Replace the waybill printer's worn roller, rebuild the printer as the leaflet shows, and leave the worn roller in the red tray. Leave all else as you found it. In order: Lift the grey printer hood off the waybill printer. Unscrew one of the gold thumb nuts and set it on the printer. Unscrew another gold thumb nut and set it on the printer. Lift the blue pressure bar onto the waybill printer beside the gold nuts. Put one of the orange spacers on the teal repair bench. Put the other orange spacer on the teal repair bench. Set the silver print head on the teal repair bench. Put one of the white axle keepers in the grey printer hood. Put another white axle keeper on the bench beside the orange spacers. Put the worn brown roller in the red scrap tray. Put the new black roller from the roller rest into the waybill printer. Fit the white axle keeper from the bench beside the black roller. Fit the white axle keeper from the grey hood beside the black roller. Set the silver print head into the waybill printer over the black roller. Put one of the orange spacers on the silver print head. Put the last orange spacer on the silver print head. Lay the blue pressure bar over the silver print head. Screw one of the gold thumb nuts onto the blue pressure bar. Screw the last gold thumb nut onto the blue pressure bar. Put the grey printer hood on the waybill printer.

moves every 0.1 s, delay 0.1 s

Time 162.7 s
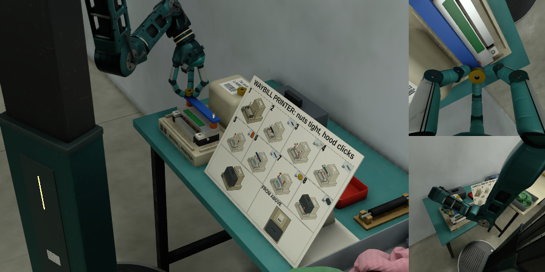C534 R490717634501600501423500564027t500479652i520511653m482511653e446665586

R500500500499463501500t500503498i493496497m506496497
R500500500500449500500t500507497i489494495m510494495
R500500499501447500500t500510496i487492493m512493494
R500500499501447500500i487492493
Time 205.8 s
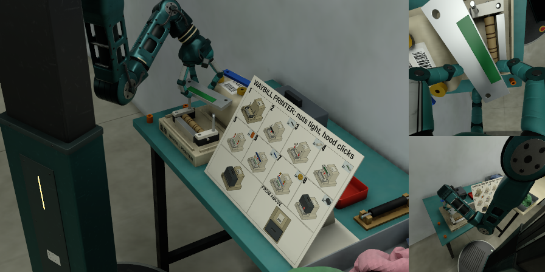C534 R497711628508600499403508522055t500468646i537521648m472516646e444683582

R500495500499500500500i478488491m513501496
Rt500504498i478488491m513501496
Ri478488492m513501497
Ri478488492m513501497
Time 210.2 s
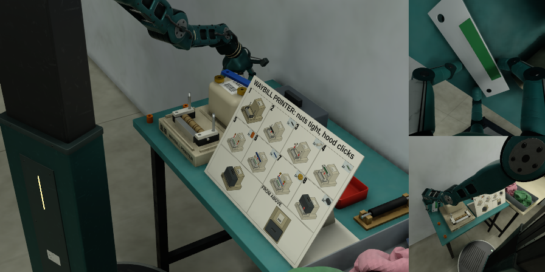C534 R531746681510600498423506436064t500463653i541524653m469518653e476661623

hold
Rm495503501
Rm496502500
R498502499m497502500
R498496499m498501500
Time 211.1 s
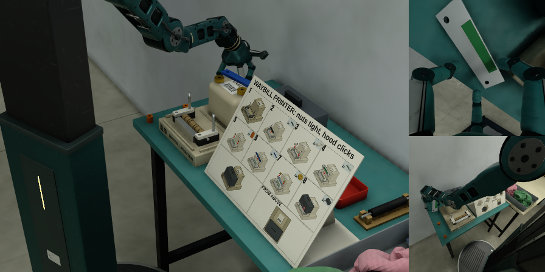C534 R530737681510599498423507436070t500461653i541524653m462522653e473665620

R499450498500501501500t500507486i490494487m509495484
R497451491500503501500t500509488i489494485m509495488
R495454482499505501500t500508493i491495490m503498494
R492462470499507501500i496498495m503498498
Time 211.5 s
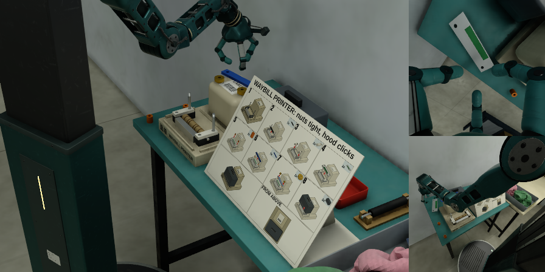C534 R529716678510600499421507438048t500468638i529517639m473516637e471668616

R489470461500510502500i497498499
R487479454500512502500t500498504i498499499m505497499
R487486451499513502500t500494503i499499500m501499500
R486492450499513503500t500501498
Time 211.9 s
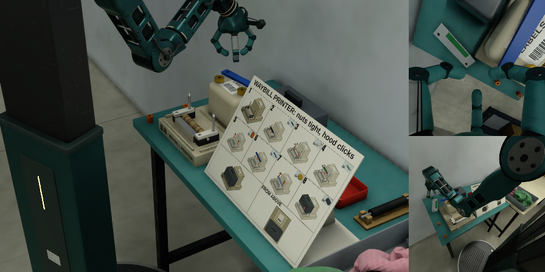C534 R524704660508600498413506451041t500470639i525514636m476514636e467673608

R486496450500513503500
R485499449500513502500
R485501449500513502500
R486504449500513502500
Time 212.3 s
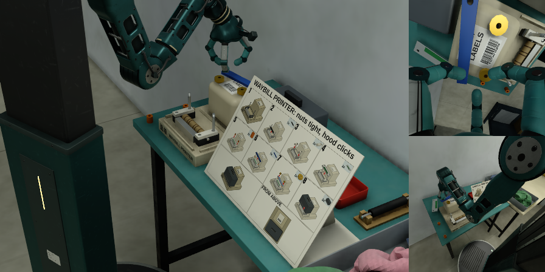C534 R518702641505600498406504466040t500472636i525514636m476514636e460679596

R486506449500514502500
R486508449500513502500
R486511451500513502500
R486516453500512502500
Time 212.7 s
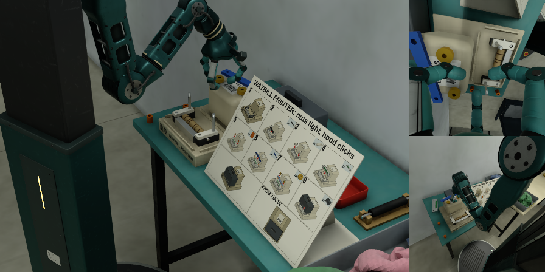C534 R511704619502600499401502485040t500472636i525514636m475514636e449683583

R488523457500511501500
R492536473500507500500
R497546490
R499547498
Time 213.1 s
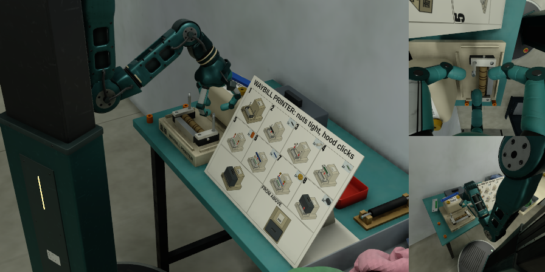C534 R506717601500600500400500501040t500472636i525514636m475514636e435683573

R500543500
R500531501500500500500
R500519500
R500508500
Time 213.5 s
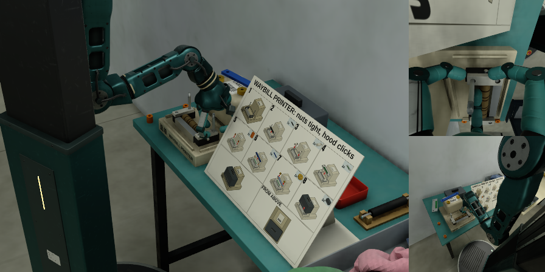C534 R506733601499600500400499501040t500472636i525514636m475514636e431682571

R500502500
hold
hold
R500502500500501500500t500505500i495497500m505497500
R499503500500502500500t500511500i490494500m510494500
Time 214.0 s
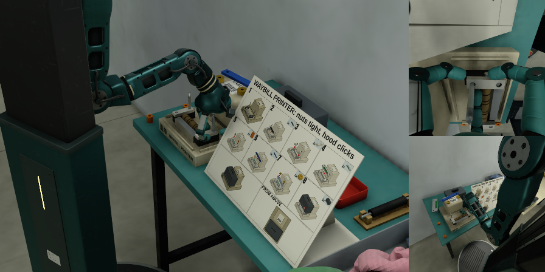C534 R506735601500600500400500501040t500472636i525514636m476514636e430682571

R499502500500502500500t500508500i492496500m507496500
Rt500500499i498499498m502499498
Rt500500497i496498495m505497494
Rt500502496i494496494m508495493
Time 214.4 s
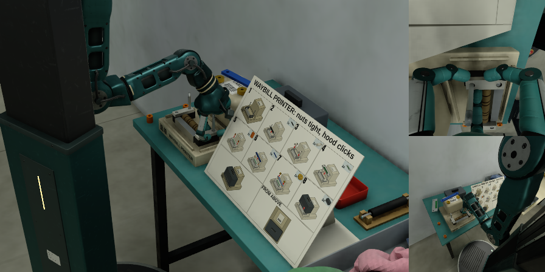C534 R506735601500600500400500503028t500478636i519511636m480512637e430682571

Rt500502498i496498497m506497496
Rt500504499i495497498m507496497
Rt500503500
hold
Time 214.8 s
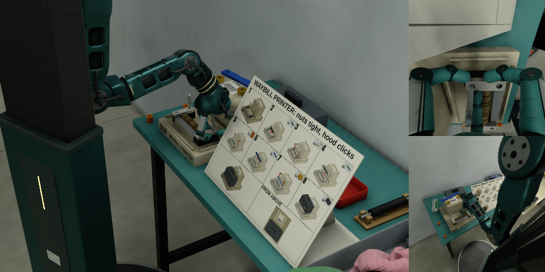C534 R506736601500600500400500503026t500479634i518510634m480511635e430682571

Rt500503499i495497497
hold
R500499500m508495496
R500494500
R500487500
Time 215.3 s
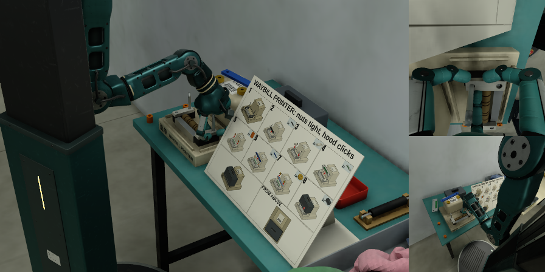C534 R506735601500600500400500503025t500480635i517510635m480511635e430682571

R500480500
R500475500
R500474500
R501473501
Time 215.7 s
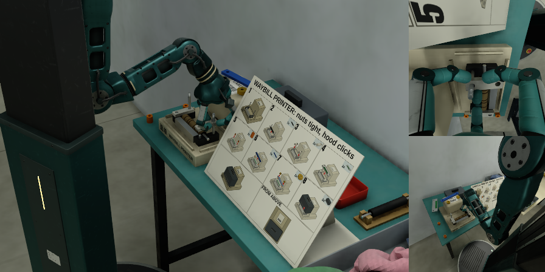C534 R506726601500600500400500503024t500481634i516509634m480512636e431683571

R502472502
R505473504
R517474514t500502498i495497497m510494494
R528476524499499500500t500501499i496498498m509495496
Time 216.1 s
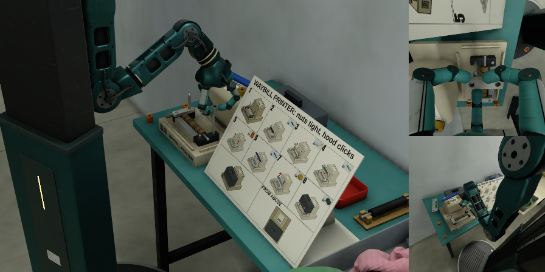C534 R507715602500600500400500503024t500481635i516509634m480512636e436683574

R537481531
R540486535499500500500m509495495
R541490536499500500500
R541493535499499499500t500502499i496498497
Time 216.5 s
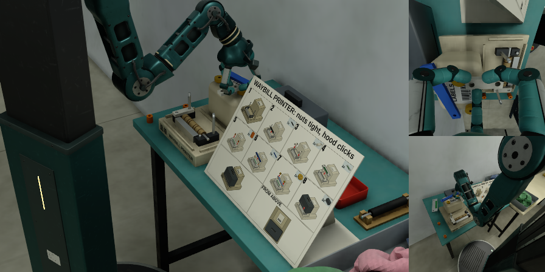C534 R524706616500600498400500503024t500481634i516509634m480512636e455682585

R541496535499499499500i495497497m510494494
R541499536t500503498i494496496m511493493
R541505536500499499500t500504497i493496495
R540511535500499498500
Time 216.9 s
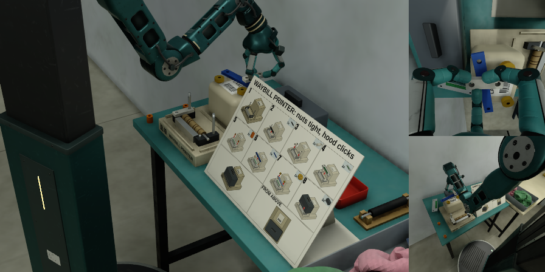C534 R542705632500600496400500501024t500481634i516509634m480512636e473674598

R537520532t500503498
R533529528500500499500m512493493
R523536520500500499500
R513538512
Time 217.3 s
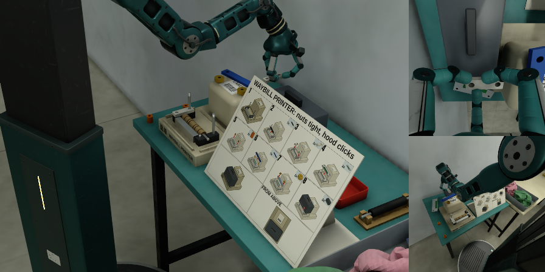C534 R558715645500600495400500501023t500482633i515509634m479512636e485664609

R505530504
R501519501i494497496
R500509499t500500499i497498498m509495495
R500504499500500499500t500495502i503502501m503498498
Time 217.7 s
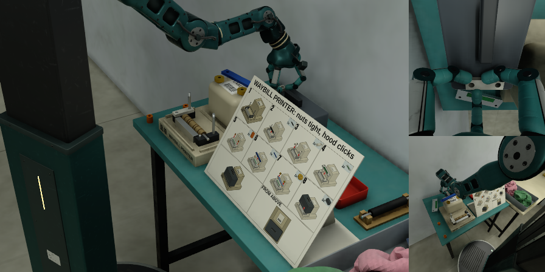C534 R560725647501600495400501501023t500482633i515509633m479512636e489660611

R499504499t500492503i507504503m499501500
Rt500492503i508505503m498501500
Rt500494503i508504503m497502501
Rt500498501i504502501
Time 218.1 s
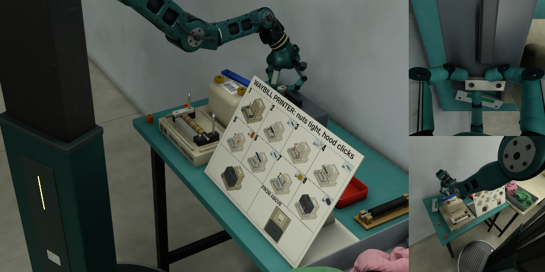C534 R560726647502600495400502501033t500474636i521512636m479512636e488660611

Ri501500500m497502501
hold
hold
Rm498501502
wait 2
R500495500
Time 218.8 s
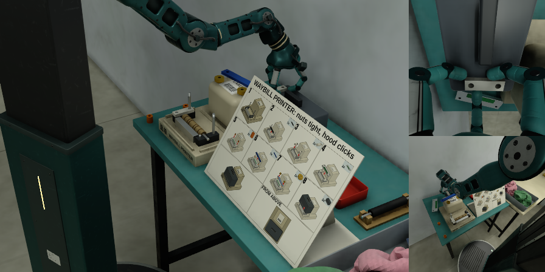C534 R560726647502600495400502501037t500473637i523513636m477513636e488660611

R499488500t500499500i501501500m496502502
R495476499m498501500
R488468497m500500499
R473471494
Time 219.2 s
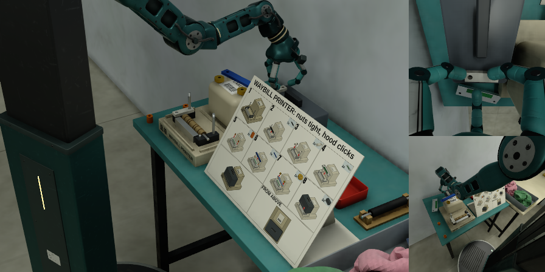C534 R558719647502600495400502501040t500472637i524514637m475515637e487662610

R459477491501500501500
R452484489
R450488488
R450492488500500501500
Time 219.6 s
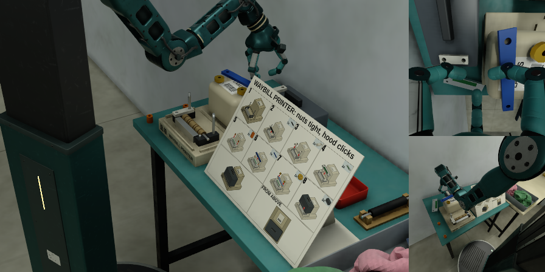C534 R541709643502600497400502501040t500472637i524514637m475514637e476671605

R449495488501500502500
R449498488
R449500488
R449503488500500501500
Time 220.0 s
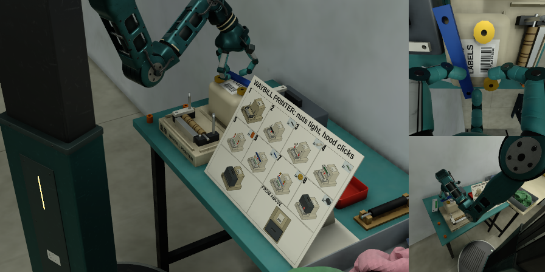C534 R521707638502600498400502501040t500472637i524514637m475514637e461679597

R450507488
R452513488501501502500
R455520489
R461530491
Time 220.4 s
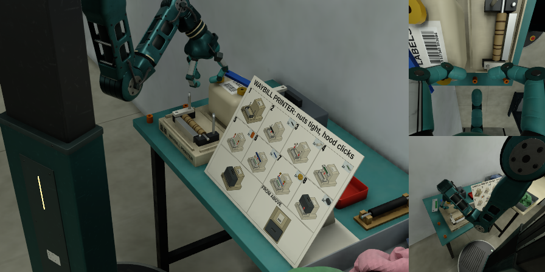C534 R497711632501600500400501501040t500472637i524514637m475514637e448683586

R471538493
R483542496
R493540498
R498530499
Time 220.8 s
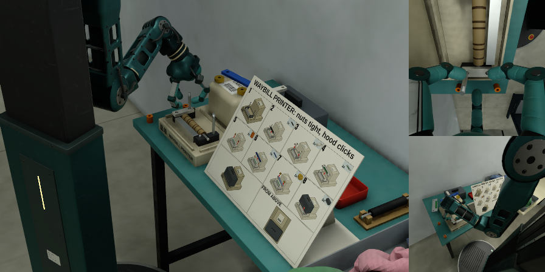C534 R486728630500600499400500502040t500472637i524514637m475514637e440683573

R500518500
R500508500501500500500
hold
R500500500
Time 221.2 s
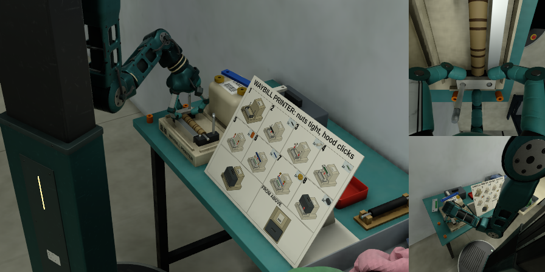C534 R486735630500600500400500502040t500472637i524514637m475514637e439683572

hold
Rt500503500i497499500m502499500
R500501501t500509500i493496500m507496500
R500503501t500506500i495497500m506497500
Rt500502498i497498498m504498498
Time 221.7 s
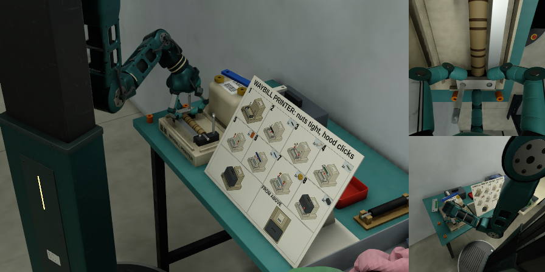C534 R486735630500600500400500502034t500476637i522513637m477513637e439683571

Rt500503497i494497496m506496496
Rt500506495i490495493m510494493
Ri491495495
Rt500507497i491495495m511494494
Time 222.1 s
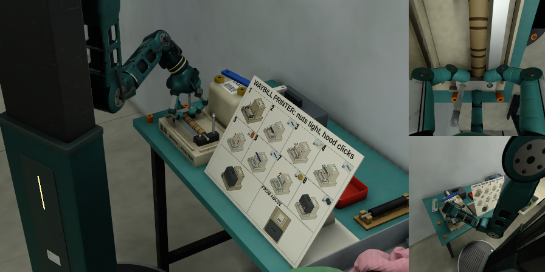C534 R486736630500600500400500501027t500479635i518511635m480511636e439683572

hold
Rt500505498
R500500500
hold
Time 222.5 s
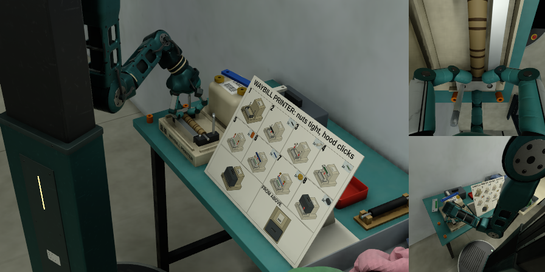C534 R486735630500600500400500501023t500482634i516509634m479512636e439683571

hold
R500494500
R501487500
R501480500
R500475500
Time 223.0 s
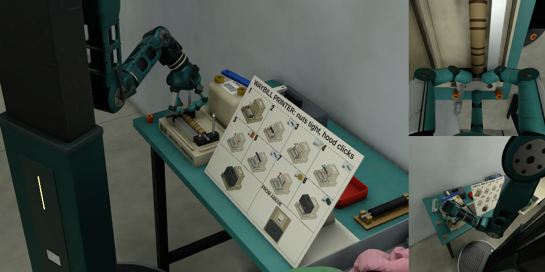C534 R486733630500600500400500501023t500482634i515509634m479512636e439683572

R500473500
R500473500
R500473501
R498476505
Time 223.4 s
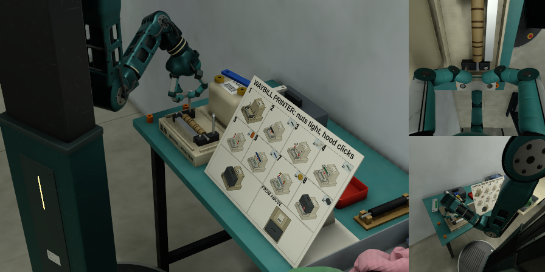C534 R486720630500600500400500502023t500482635i515509634m479512636e440683574

R490493518
R483513530499499500500
R482529534498499500500
R483538532
